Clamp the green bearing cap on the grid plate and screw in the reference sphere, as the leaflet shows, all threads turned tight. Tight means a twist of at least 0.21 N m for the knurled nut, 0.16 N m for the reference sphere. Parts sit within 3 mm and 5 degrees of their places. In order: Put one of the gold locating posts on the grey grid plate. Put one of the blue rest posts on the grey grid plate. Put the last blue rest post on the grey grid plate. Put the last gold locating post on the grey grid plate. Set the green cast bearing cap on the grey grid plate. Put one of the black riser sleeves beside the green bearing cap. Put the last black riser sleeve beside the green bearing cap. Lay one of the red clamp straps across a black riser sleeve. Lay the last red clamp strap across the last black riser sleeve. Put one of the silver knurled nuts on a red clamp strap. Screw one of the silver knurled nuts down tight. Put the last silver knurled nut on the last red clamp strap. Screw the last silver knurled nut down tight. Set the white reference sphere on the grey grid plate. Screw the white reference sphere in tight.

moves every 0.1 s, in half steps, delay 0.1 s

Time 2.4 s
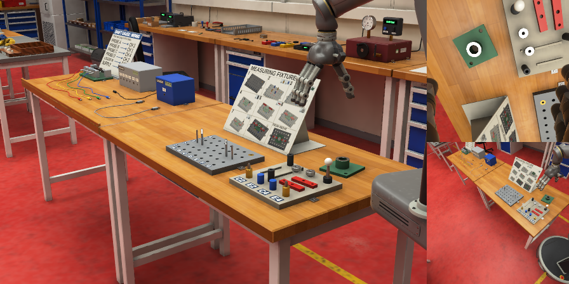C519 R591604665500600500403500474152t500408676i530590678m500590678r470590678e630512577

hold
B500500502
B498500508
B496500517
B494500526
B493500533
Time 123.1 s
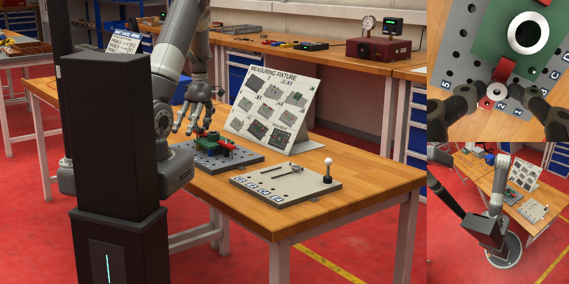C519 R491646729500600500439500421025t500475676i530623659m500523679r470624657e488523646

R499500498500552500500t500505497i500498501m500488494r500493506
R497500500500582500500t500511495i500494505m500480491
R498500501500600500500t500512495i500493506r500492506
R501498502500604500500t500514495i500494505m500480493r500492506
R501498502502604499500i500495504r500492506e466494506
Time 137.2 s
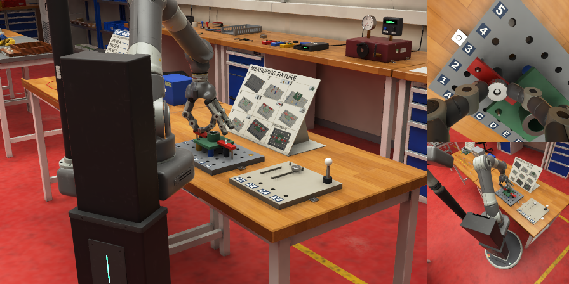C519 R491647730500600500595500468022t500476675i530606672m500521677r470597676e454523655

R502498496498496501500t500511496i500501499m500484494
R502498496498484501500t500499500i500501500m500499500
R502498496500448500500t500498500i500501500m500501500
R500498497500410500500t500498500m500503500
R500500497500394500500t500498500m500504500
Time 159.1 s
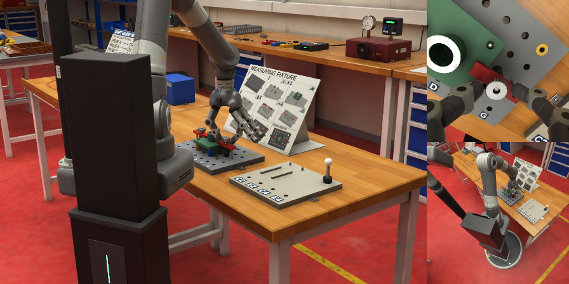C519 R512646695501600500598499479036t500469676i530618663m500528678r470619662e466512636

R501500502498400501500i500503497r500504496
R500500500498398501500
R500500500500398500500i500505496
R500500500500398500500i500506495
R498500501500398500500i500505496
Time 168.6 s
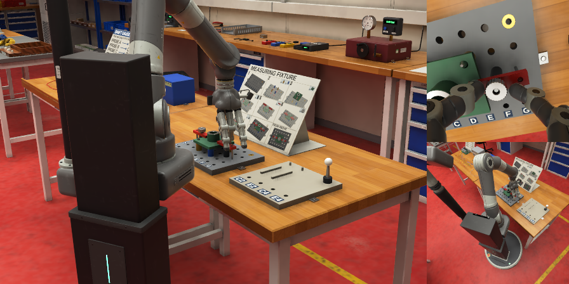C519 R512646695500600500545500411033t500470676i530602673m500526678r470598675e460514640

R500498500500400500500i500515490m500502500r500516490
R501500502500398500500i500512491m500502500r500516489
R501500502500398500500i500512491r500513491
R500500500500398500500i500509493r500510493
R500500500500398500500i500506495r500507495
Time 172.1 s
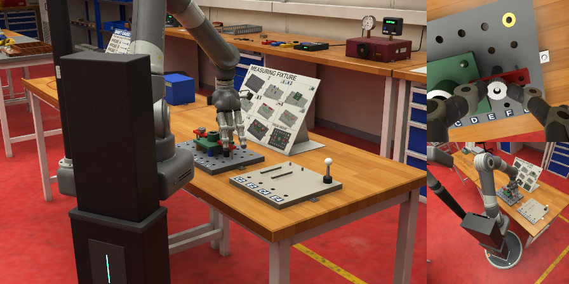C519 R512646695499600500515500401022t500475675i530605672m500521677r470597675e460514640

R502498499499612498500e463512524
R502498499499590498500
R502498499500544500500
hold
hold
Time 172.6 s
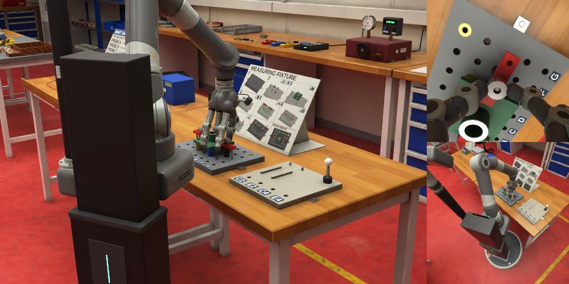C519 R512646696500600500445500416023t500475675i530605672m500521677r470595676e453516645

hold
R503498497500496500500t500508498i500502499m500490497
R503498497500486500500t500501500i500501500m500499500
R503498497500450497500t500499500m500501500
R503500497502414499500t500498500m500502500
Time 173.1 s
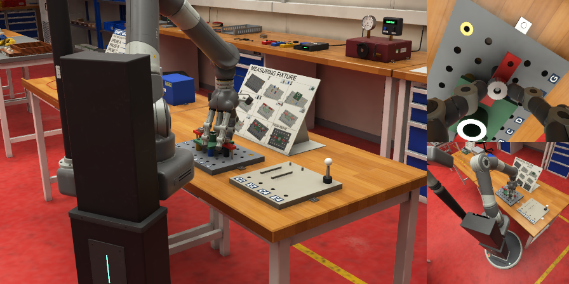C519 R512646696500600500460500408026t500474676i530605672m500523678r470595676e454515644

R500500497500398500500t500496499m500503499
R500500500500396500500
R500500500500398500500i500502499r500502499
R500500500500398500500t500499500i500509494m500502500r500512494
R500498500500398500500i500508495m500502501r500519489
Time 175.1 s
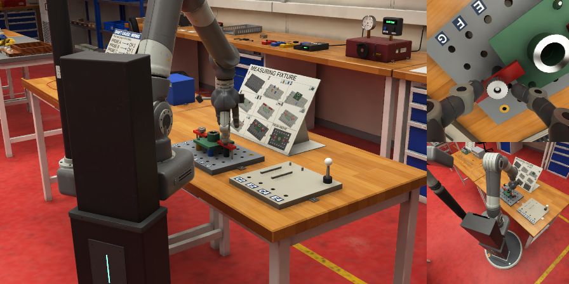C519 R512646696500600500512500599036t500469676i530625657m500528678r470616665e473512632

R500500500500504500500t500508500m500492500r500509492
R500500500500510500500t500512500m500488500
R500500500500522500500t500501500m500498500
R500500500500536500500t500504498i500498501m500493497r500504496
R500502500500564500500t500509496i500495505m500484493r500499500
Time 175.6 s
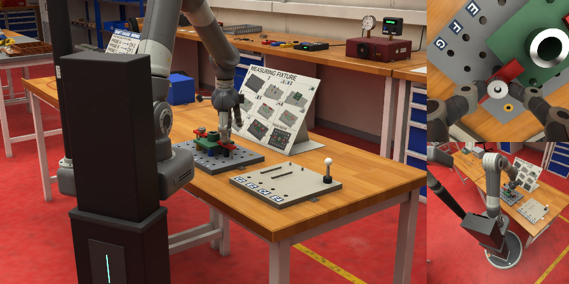C519 R512646696500600500529500596027t500473676i530624658m500523678r470619662e473512632

R500500500500592500500t500514495i500493506m500480492r500496503
R500500500500604500500i500492506r500495504
R500500500500606500500t500514495i500492506m500481493r500496503
R500498500500604500500i500492506r500498502
R500498500500604500500i500492505r500498501
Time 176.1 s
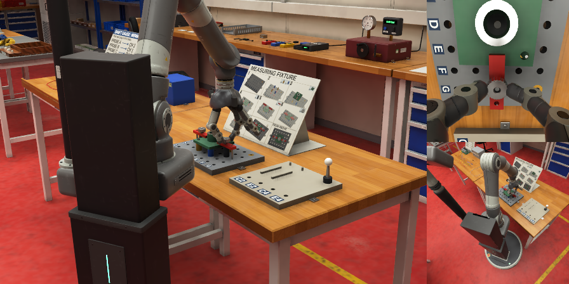C519 R512646695500600500595500531022t500475675i530613667m500520677r470611669e469512635

R500500500500606500500i500492505r500498501
R500500500502606499500i500492505
R502498499502604499500i500492505r500502499
R502498499500604500500
R503500500500606500500
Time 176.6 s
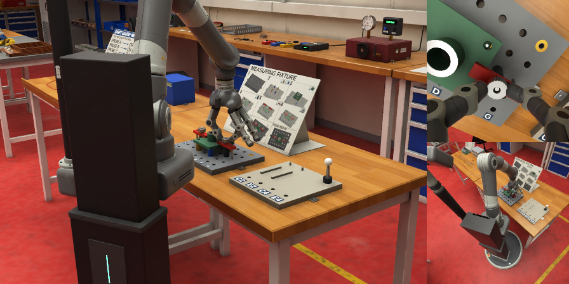C519 R512646695500600500583500444022t500475675i530601674m500520677r470605672e465513637

R502500499500606500500
R502498499500606500500
R502500499500608500500e469508519
R502500499500610500500
R502498499499610498500
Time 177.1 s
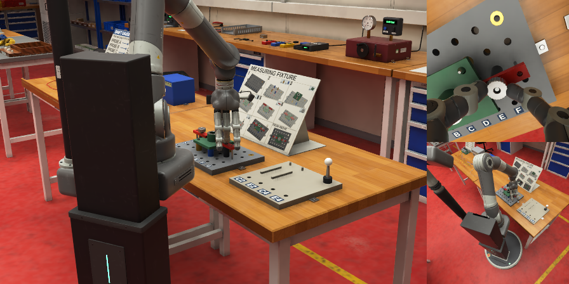C519 R512646695500600500483500401022t500475675i530599675m500520677r470607671e456515643

R502498499499588498500
R502500499500544500500
hold
R503498497
hold
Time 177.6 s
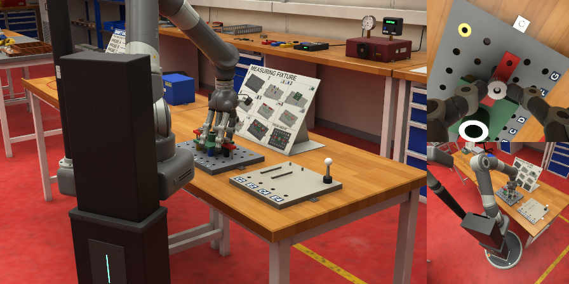C519 R512646696500600500445500416022t500475675i530599675m500521677r470607671e453516645

Rt500508498m500489497
R503498497500494500500t500501500m500499500r500501500
R503498497500472500500t500499500m500501500
R503500497500434500500t500498500m500502500
R503500497500406500500t500497499m500503499r500500501
R502500499500398500500r500499501
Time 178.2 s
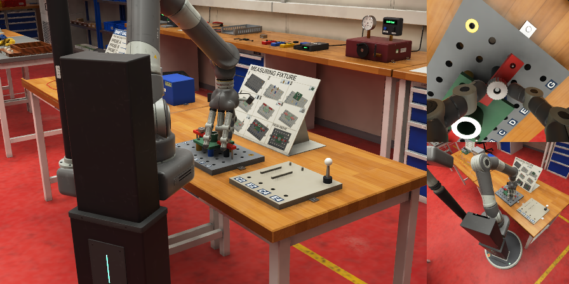C519 R512646695500600500477500403028t500472676i530599675m500524678r470607671e457515643

R500500500500396500500t500498500r500499501
R500500500500396500500t500499500i500505497m500502500r500503498
R500500500500398500500i500514491m500503501r500508494
R500498500500400500500i500515491r500507495
R500500500500398500500i500513491r500506495
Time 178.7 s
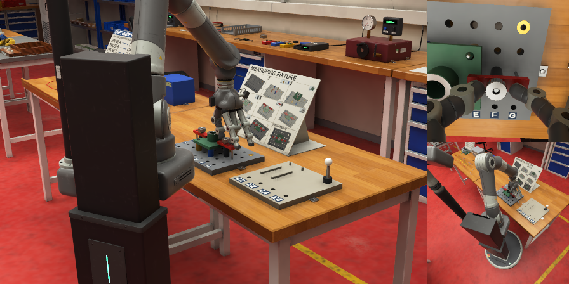C519 R512646695500600500562500421033t500470675i530604672m500526677r470609670e462513639

R501500502501398502500i500510492r500512490
R501500502501398502500i500509493m500501500r500512490
R500498500500398500500i500507494r500511491
R500500500500398500500
R498500501500400500500t500499500i500502498r500507494
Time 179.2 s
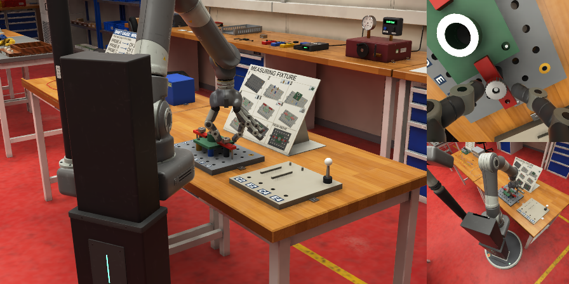C519 R513646696500600500600500508035t500470675i530622659m500528678r470617664e467512636

R498500501500400500500r500507494
R500500500500398500500i500501499r500505496
R500500500500398500500r500504496
R500500500500398500500
R499500498500418500500
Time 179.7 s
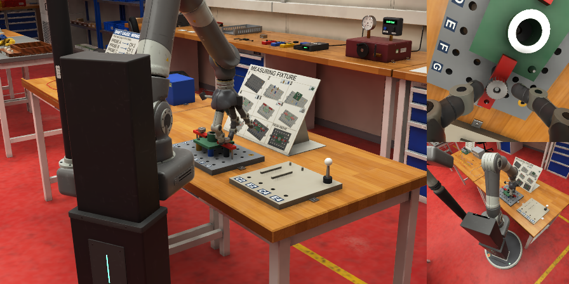C519 R512646696500600501539499592036t500469675i530624657m500528678r470623658e473512633

R500500500500460500500
hold
hold
hold
R500498500500504500500t500506500m500493500
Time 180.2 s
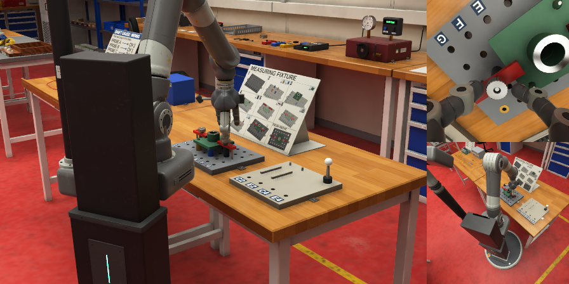C519 R512646696500600501512499599036t500469675i530624657m500528678r470625657e473512632

R500498500500510500500t500511500m500488500
R500500500500520500500t500511500
R500500500500536500500t500502499i500499501m500495498r500499501
R500502500500566500500t500510495i500495505m500482491r500494505
R500502500498592501500t500519491i500493506m500469484r500493506
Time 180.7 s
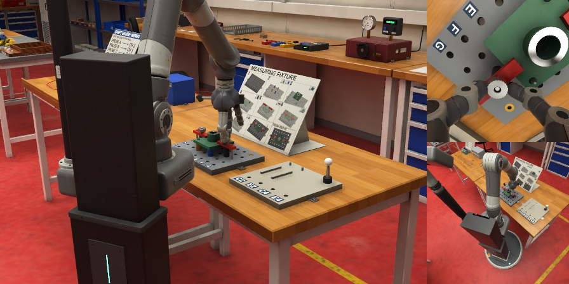C519 R512646696500600501535499594026t500474676i530624657m500523678r470624657e472512633

R502500499498602501500t500521491i500492506m500468484r500492506
R500498500500604500500t500523491i500492506m500467484r500492506
R500498500502602499500i500492506r500492506
R500498500500602500500i500492505r500492505
R500498500500604500500i500492505m500467485r500492505
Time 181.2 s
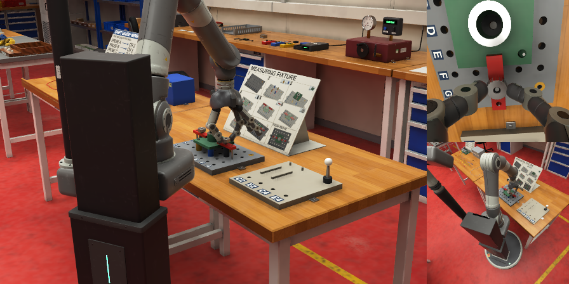C519 R512646695500600500597500523023t500475675i530612667m500521677r470612667e468512636

R500498500500604500500i500492505r500492505
R502498499500604500500i500492505r500492505
R502498499500604500500i500492504r500492504
R500498500500602500500r500492504
R500498500500602500500
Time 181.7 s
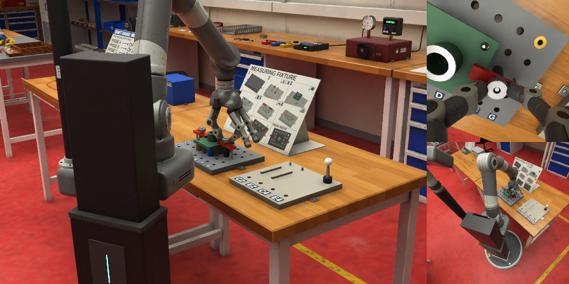C519 R512646695500600500572500430023t500475675i530599675m500521677r470599674e463513638

R502498499499604498500i500496501r500496502
R502498499499604498500
R502498499500604500500e469508519
R502498499500600500500
R502498499500582500500
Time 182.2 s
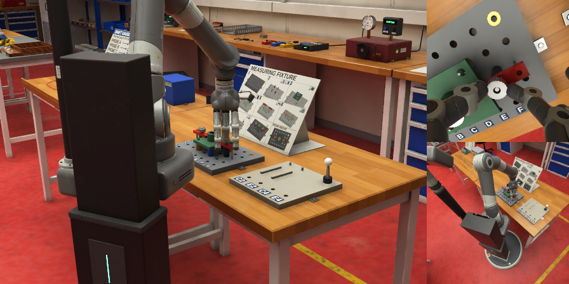C519 R512646695500600500490500401023t500475675i530594676m500521677r470595676e457515642

R502498499502560499500
R502498499502532499500
hold
hold
R503498497500496500500t500517494m500474489
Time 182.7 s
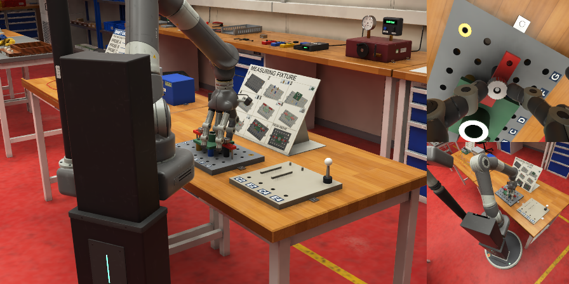C519 R512646696500600501445500416023t500475675i530594676m500521677r470595676e453516645

R503498497500484500500t500506498m500491497
R503498497499450498500t500499500m500501500
R503498497499414498500t500498500m500502500
R502500499500400500500t500497500m500503500
R500500500500396500500t500497500m500503500
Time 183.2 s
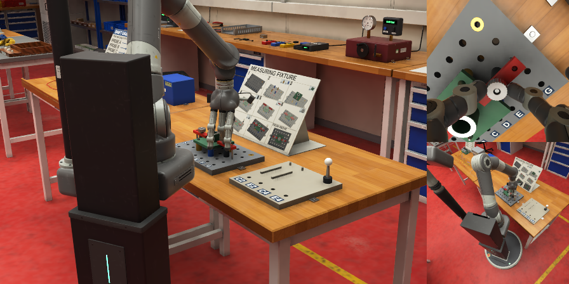C519 R512646695500600500489500401027t500473675i530594676m500523678r470595676e458514642

R500500500500396500500t500497500i500504498m500504500r500504498
R500500500500398500500
R500500500500400500500t500499500i500512494r500512494
R500500500498398501500i500514492m500501500r500516490
R500500500498398501500i500519489m500501500r500516490
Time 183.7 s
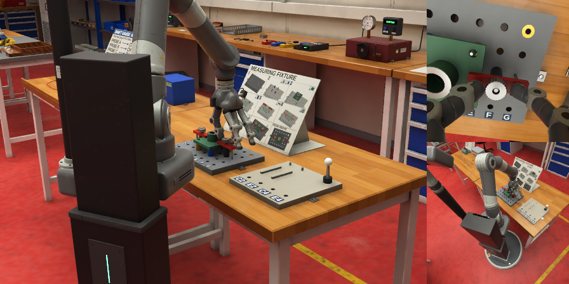C519 R512646695501600500577500436034t500470675i530602672m500527678r470603672e464513638

R501498502500398500500i500516490r500515490
R500498500501398502500i500512491r500512491
R500500500500398500500i500506495r500508494
R500500500500398500500i500503497
R498500501498398501500i500503497r500505496
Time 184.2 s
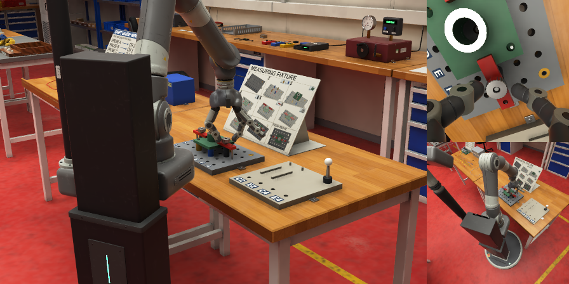C519 R513646696501600500595499530035t500470675i530620661m500528678r470621660e469512635

R500500500498400501500i500505496
R500500500500400500500r500502498
R498500501500398500500
R498500501500406500500
R500500500500442500500
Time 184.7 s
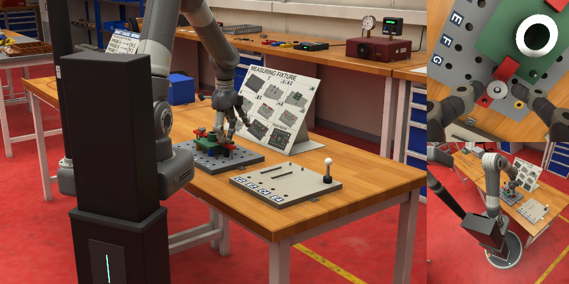C519 R512646696500600500529500596035t500470675i530623658m500528678r470625657e473512633

hold
R500498500500498500500
hold
R500500500
R502500499500502500500t500503500i500501499m500497500
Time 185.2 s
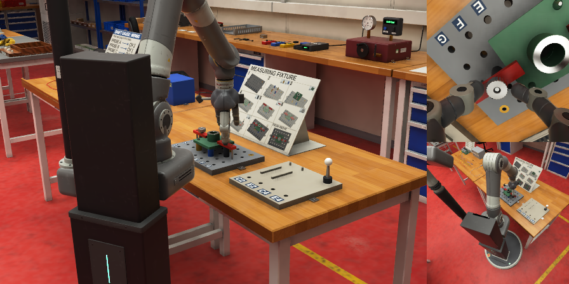C519 R512646696500600500512500599035t500470675i530624658m500528678r470625657e473512632

R500500500500504500500t500511500m500489500
R500500500500510500500
R500500500500522500500t500502500i500501499m500496499r500499501
R500500500500536500500t500509496i500499501m500486493r500495504
R500502500500562500500t500517492i500495504m500473486r500493506
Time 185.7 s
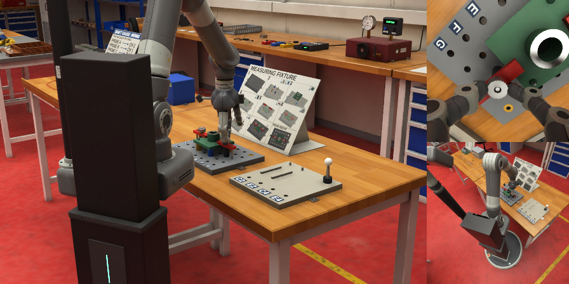C519 R512646696500600500529500596024t500475676i530622659m500522678r470623658e473512633

R500500500500586500500t500521490i500492506m500468484r500492506
R500498500500596500500t500523491i500491507m500468485r500492506
R500498500500598500500t500522491i500492506r500492506
R502498499500598500500i500492505r500492505
R503498500502598499500i500493505r500492505
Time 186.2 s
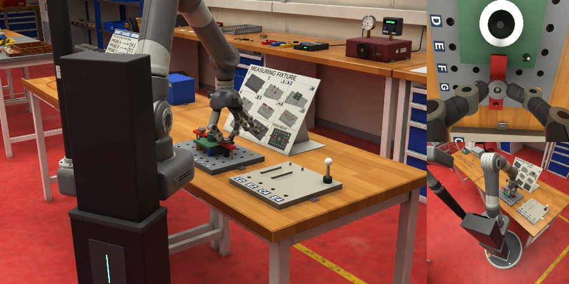C519 R512647695500600500593500538021t500476675i530610669m500521677r470611668e469512635

R503498500502598499500i500494504m500468485r500492505
R502498499500600500500i500495503r500492505
R502498499500598500500i500499500r500492505
R503498500500598500500i500499500r500493503
R502498499500598500500i500498501r500496502
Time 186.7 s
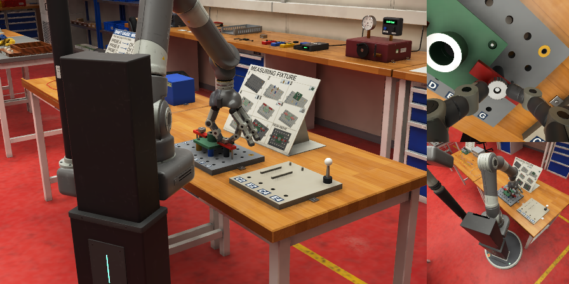C519 R512647695500600500589500455021t500476675i530604672m500520677r470600674e466513637

R502498499502596499500i500496502r500497501
R502498499502580499500
R502498499500558500500i500497502r500498501
R503498500500530500500i500497501
R504498499500510500500
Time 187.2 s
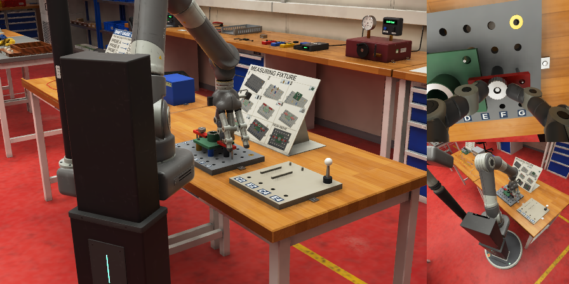C519 R512647695500600500535500406021t500476675i530599675m500520677r470595676e461513640

hold
Ri500497501
R503498497500502500500
R502498499500528500500
R502498499500554500500
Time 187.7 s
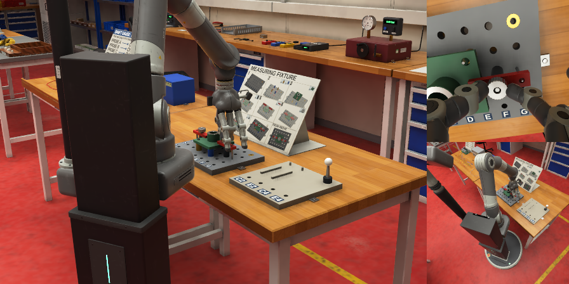C519 R512647695500600500525500403021t500476675i530595676m500520677r470595676e460514640

R502498499500564500500
R503498497500562500500
R503498497500540500500
hold
hold
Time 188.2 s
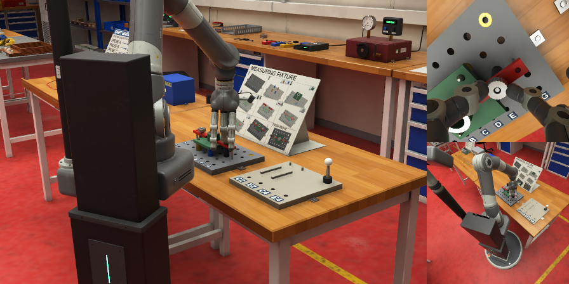C519 R512647695500600500483500401021t500476675i530595676m500520677r470595676e458514642

R503498497500534500500
R502498499500562500500
R502498499499544498500
hold
R503498497500502500500
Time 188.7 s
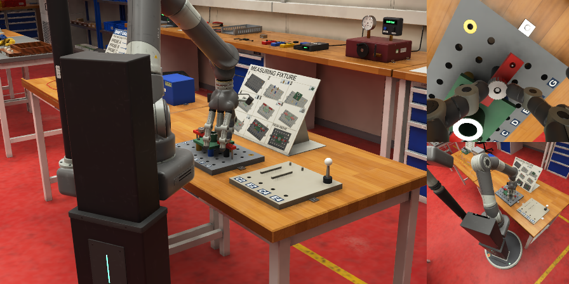C519 R512647696500600500455500411021t500476675i530595676m500520677r470595676e455515644

hold
Rt500517494m500475490
R502498499500498500500t500506498m500491497
R500498497500486500500t500499500m500501500
R502498496500450500500t500498500m500502500
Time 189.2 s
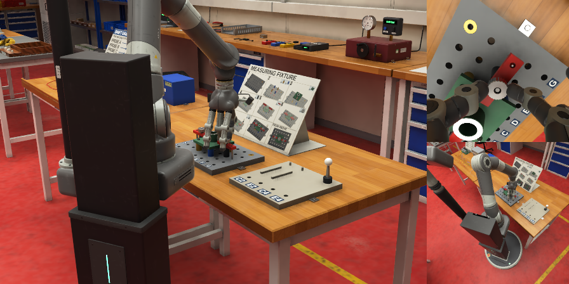C519 R512646696500600500459500409024t500475675i530595676m500522677r470595676e455515643

R503500497500416500500t500497500m500503500
R502500499500400500500
R498500501500396500500t500499500
R499500498500396500500t500499499
R500498500500396500500i500504498m500501500r500504498
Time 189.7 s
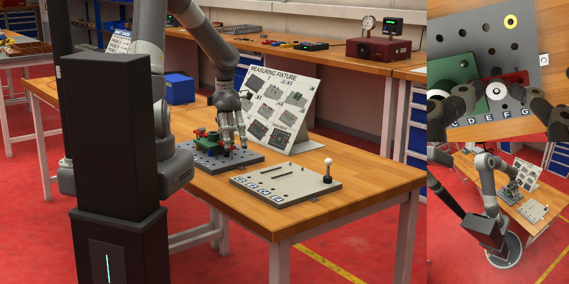C519 R512646695501600500548500412030t500471675i530595676m500525677r470595676e462513639

R501498502500396500500t500499500i500514492m500502500r500514492
R501500502500398500500m500502500
R500500500498398501500i500511494r500512493
R500500500498404501500i500512492m500502501r500512492
R501500502501440502500t500499501i500513491r500512492
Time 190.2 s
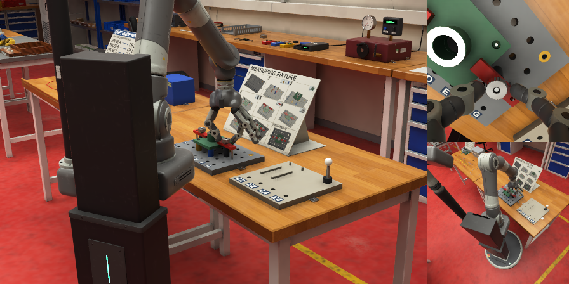C519 R512646695500600500600500491033t500470675i530612667m500527678r470612667e467512636

Ri500511492r500511492
Ri500507494m500501500r500507494
Ri500504497
Rt500504500i500503498m500495500r500502498
R499500498500504500500t500512500m500488500
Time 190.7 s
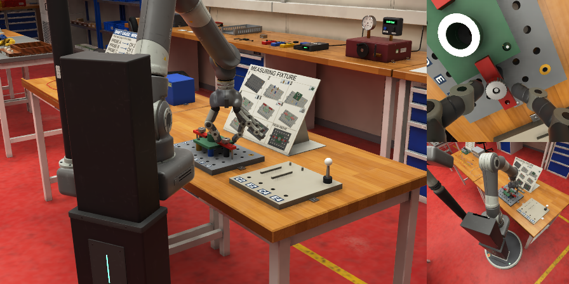C519 R513646696500600500600500500036t500469676i530624657m500528678r470620661e468512636

R499500498500510500500t500506498i500499501m500491497r500503497
R502498499500520500500t500513495i500496503m500482492r500499500
R502500499500534500500t500520491i500493506m500470485r500496503
R500500500500560500500t500523490i500492506m500469485r500494504
R501498502500576500500t500524491i500492506m500469486r500495503
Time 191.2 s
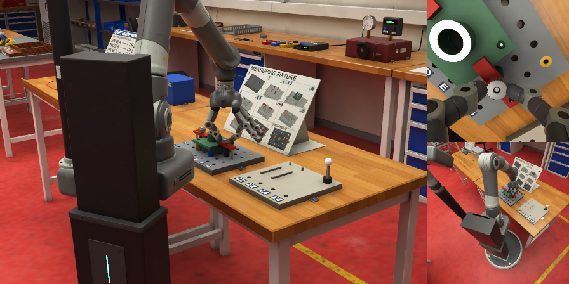C519 R512647695500600500596500470022t500475675i530618663m500520676r470612667e466513637

R501498502500552500500t500523491i500492506r500497502
Ri500492505
Ri500492505r500502499
R502498499i500493504
R502498499500502500500t500517494m500476490r500502499
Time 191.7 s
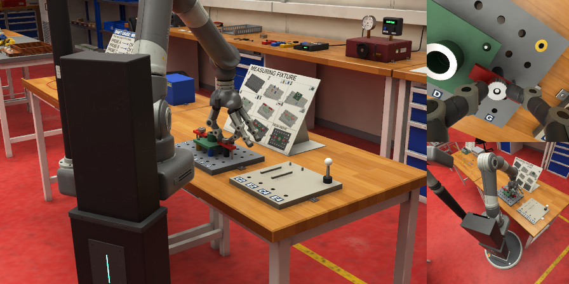C519 R512647696500600500587500450021t500476675i530605671m500520676r470607671e465513637

R502496499t500506498i500501500m500492497r500499500
R502494499t500499500i500504498m500501500r500498501
R502488499t500498500m500502500
R502480499t500498500m500503500
R505470496t500497500m500504500
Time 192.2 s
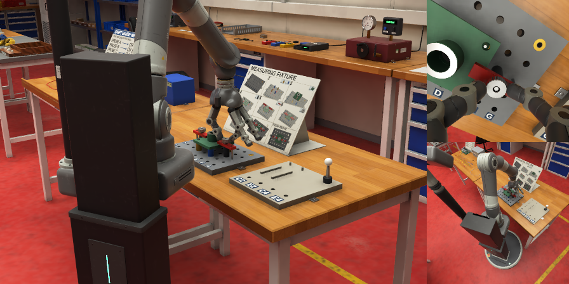C519 R513644695500600501586500449026t500473675i530608670m500522677r470601674e465512636

R511466491500498500500t500496500i500508494m500506501r500507495
R527470477500484500500t500496500i500511492m500506501r500513492
R549480458498470501500t500497500i500511491r500520486
R568486444498456501500i500509492r500516488
R579488435500444500500i500507494m500502500r500508494
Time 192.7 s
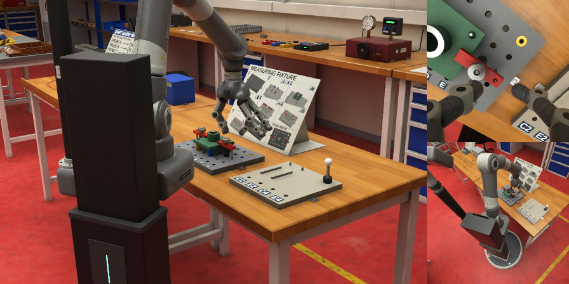C519 R523637687500600500595500469038t500468676i530620661m500529678r470616665e468510629

R583490431499438498500t500499500r500505496
R583492431499436498500r500505496
R582496432500436500500r500505496
R582498432500436500500r500505495
R583498431499436498500
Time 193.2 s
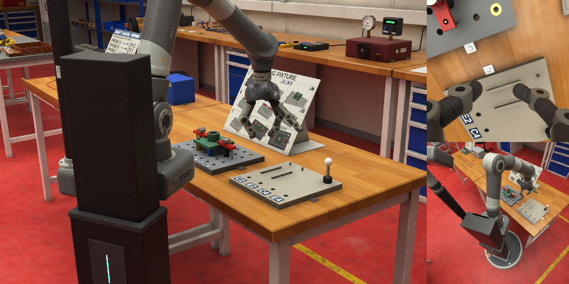C519 R546635668500600501596500529040t500467676i530624657m500530678r470621660e477510625

R583498431499436498500r500505496
R582500432499436498500
R583500431499436498500
R583502431499436498500r500501499
R583504431500436500500
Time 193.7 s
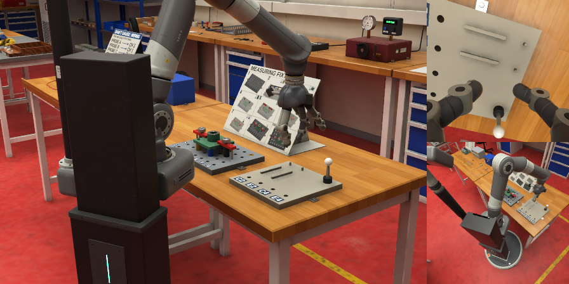C519 R567635650500600500565500576040t500467676i530624657m500530678r470625657e486512623

R582506432500440500500
R579508435499444498500
R562512447500458497500
R545518461500474497500
R526536478499488498500
